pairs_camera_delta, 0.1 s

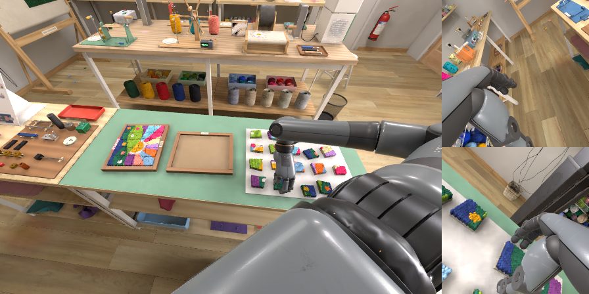R 243 134 667, 0 63 78, -3 78 -63, 64, tips 17 6 123, 27 87 125, 6 87 124, -13 40 66. L -633 171 278, 0 64 77, 99 -11 10, 96, tips 17 13 122, 29 -106 123, 6 -107 125, -18 -107 121. Base. Head -31 50. Camera 632, 0 -64 -77

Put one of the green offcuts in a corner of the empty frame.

R: position x=+0 y=+1 z=+0 rotation rx=+0.1 ry=+0.0 rz=+0.0 grip=+1 thumb thumb_x=+0 thumb_y=+0 thumb_z=+0 index index_x=+0 index_y=+0 index_z=+0 middle middle_x=+0 middle_y=+0 middle_z=+0 ring ring_x=+0 ring_y=+0 ring_z=+0 | L: position x=+0 y=+0 z=+0 ring ring_x=+0 ring_y=+0 ring_z=+0 | base forward=+0 left=+0 turn_left=+0.0
